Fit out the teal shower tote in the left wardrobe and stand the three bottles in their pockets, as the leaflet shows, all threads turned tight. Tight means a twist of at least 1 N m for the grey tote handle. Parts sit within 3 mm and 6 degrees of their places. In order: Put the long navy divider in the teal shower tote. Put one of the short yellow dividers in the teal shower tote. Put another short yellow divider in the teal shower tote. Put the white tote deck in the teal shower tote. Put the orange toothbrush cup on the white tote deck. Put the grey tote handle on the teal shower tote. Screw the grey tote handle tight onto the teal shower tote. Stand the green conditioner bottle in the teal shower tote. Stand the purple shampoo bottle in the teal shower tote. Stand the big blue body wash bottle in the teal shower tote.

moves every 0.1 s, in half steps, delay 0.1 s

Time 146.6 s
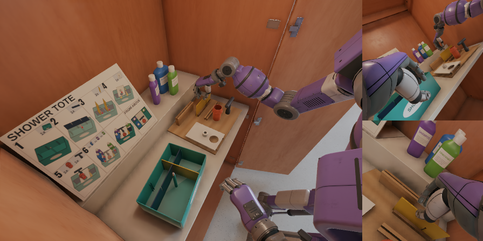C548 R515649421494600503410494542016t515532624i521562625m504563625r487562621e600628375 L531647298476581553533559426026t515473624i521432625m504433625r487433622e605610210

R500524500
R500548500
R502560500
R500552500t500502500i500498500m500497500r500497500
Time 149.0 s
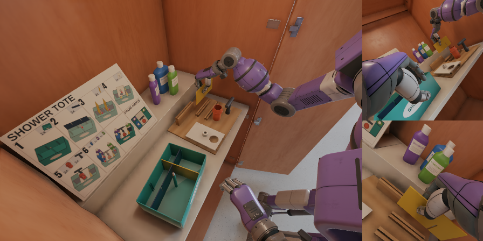C548 R515634421494600503410493542000t515539624i520553626m505552625r488548622e596624380 L531647298476581553533559426026t515473624i521432625m504433625r487433622e605610210

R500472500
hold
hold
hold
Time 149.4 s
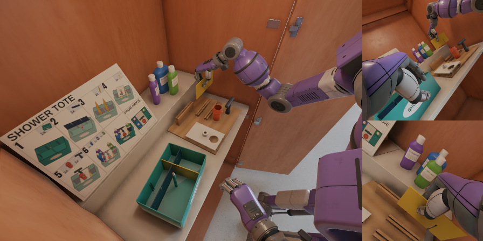C548 R515629421494600503410493542000t515539624i520553626m505552625r488548622e595623381 L531647298476581553533559426026t515473624i521432625m504433625r487433622e605610210

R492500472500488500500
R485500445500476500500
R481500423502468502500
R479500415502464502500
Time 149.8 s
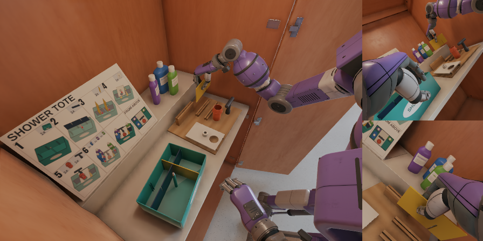C548 R513629412493600503405493530000t515539624i520553626m505552625r488548622e595624379 L531647298476581553533559426026t515473624i521432625m504433625r487433622e605610210

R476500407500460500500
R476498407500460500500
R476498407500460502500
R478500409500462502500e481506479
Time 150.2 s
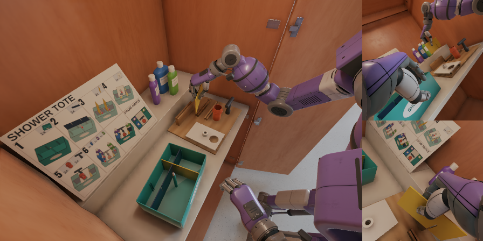C548 R508629395492600502400492505000t515539624i520553626m505552625r488548622e594625377 L531647298476581553533559426026t515473624i521432625m504433625r487433622e605610210

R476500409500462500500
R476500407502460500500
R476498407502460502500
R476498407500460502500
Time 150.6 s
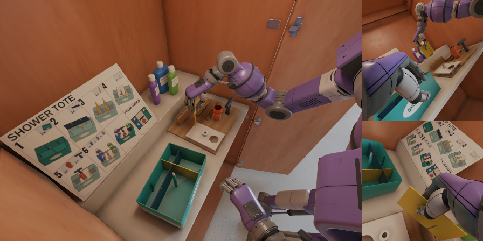C548 R504629376492600501403492477000t515539624i520553626m505552625r488548622e589626373 L531647298476581553533559426026t515473624i521432625m504433625r487433622e605610210

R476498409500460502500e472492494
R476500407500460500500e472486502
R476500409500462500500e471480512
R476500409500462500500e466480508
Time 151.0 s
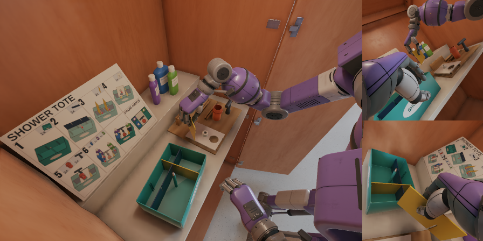C548 R498629354491600499415492448000t515539624i520553626m505552625r488548622e582623373 L531647298476581553533559426026t515473624i521432625m504433625r487433622e605610210

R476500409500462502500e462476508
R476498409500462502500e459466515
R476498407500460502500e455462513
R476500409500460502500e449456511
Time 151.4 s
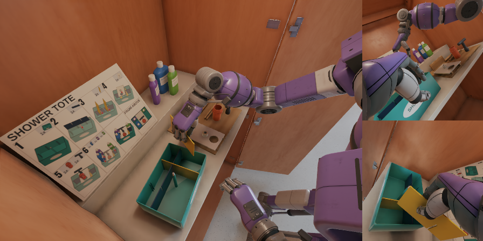C548 R493629336491600498432492427000t515539624i520553626m505552625r488548622e573617375 L531647298476581553533559426026t515473624i521432625m504433625r487433622e605610210

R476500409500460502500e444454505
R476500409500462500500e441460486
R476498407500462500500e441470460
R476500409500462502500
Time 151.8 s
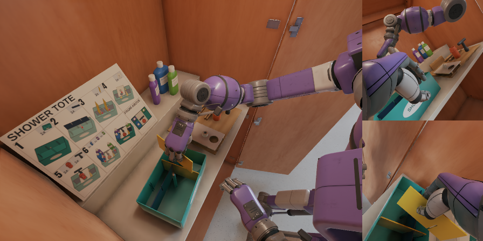C548 R488629317492600496455493411000t515539624i520553626m505552625r488548622e561609372 L531647298476581553533559426026t515473624i521432625m504433625r487433622e605610210

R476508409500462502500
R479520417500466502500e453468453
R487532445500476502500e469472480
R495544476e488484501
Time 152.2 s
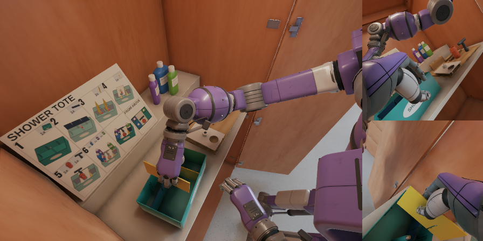C548 R484633300492600495478493403000t515539624i520553626m505552625r488548622e552603362 L530647298476581553533559426026t515473624i521432625m504433625r487433622e605610210

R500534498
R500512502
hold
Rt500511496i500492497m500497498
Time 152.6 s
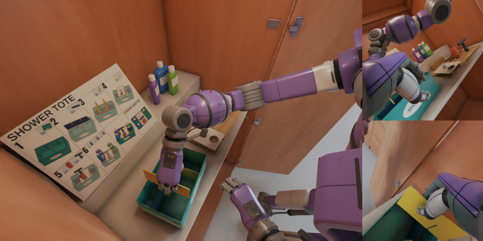C548 R484637300492600495479493403000t515539624i520553626m505552625r488548622e552603363 L531647298476581553533559426026t515473624i521432625m504433625r487433622e605610210

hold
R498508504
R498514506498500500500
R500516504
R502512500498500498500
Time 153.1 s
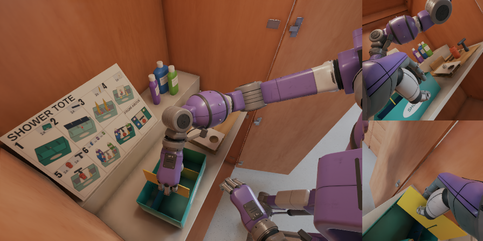C548 R484639301492599494478492403000t515539624i521553626m505551624r488548622e553604363 L531647298476581553533559426026t515473624i521432625m504433625r487433622e605610210

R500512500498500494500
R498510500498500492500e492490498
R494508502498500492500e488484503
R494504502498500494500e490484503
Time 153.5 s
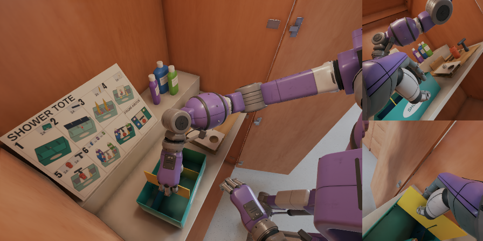C548 R484641301496600492478491403000t515539624i521553626m504551624r488548622e552603363 L531647298476581553533559426026t515473624i521432625m504433625r487433622e605610210

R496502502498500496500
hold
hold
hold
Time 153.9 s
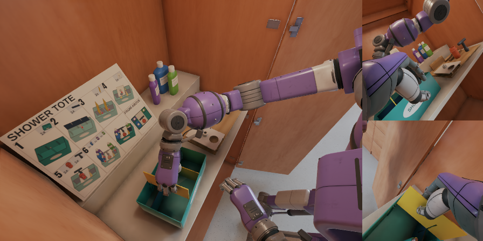C548 R483641301498600491478491403000t515539624i521553626m504551624r488548622e551602363 L531647298476581553533559426026t515473624i521432625m504433625r487433622e605610210

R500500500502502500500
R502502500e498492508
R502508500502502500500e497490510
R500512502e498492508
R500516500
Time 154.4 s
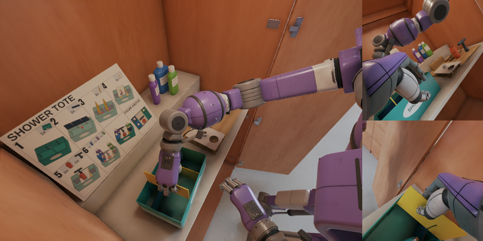C548 R483643301498600492477492403000t515539624i521553626m504551624r488548622e551600364 L531647298476581553533559426026t515473624i521432625m504433625r487433622e605610210

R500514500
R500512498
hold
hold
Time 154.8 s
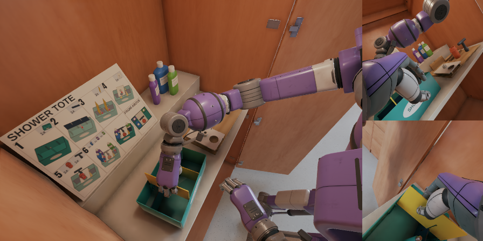C548 R483645301498600492477492403000t515539624i521553626m504551624r488548622e551601364 L531647298476581553533559426026t515473624i521432625m504433625r487433622e605610210

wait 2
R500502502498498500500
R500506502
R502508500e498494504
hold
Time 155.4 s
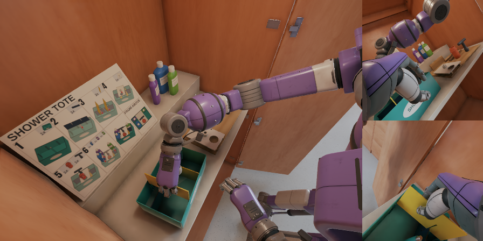C548 R483646301498600491478491403000t515539624i521553626m504551624r488548622e551601364 L531647298476581553533559426026t515473624i521432625m504433625r487433622e605610210

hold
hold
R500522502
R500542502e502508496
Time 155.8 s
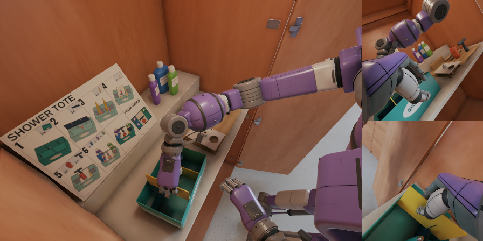C548 R483646301498600491478491403000t515539624i521553626m504551624r488548622e551600364 L531647298476581553533559426026t515473624i521432625m504433625r487433622e605610210

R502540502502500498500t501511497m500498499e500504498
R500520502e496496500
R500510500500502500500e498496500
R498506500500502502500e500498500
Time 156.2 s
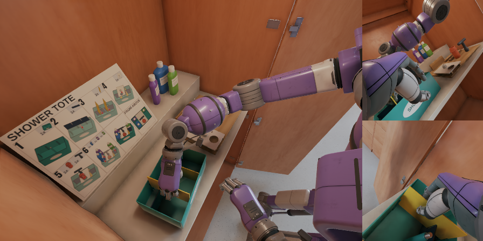C548 R484653301499600492477492403000t516539624i521553626m504551624r488548622e551601364 L531647298476581553533559426026t515473624i521432625m504433625r487433622e605610210

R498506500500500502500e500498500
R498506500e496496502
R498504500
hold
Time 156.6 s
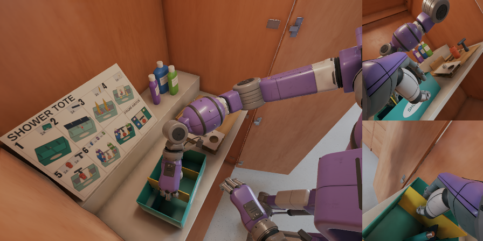C548 R483655301498600492477492403000t516539624i521553626m504551625r488548622e550600364 L531647298476581553533558426026t515473624i521432625m504433625r487433622e605610210

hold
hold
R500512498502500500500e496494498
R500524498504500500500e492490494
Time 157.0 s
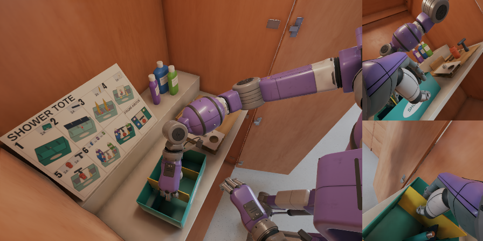C548 R483655301498600492477492403000t516539624i521553626m504552625r488548622e550600364 L531647298476581553533559426026t515473624i521432625m504433625r487433622e605610210

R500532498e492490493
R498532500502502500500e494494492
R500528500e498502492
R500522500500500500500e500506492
